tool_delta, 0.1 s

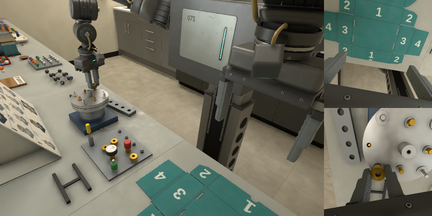R -275 375 767, 0 100 0, -49 0 -87, 24. L 147 193 248, 0 100 0, -65 0 76, 110. Base. Camera 517, 1 53 85, 100 -3 0

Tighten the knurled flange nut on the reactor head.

R500500500500500562476 L500500500 B500500500
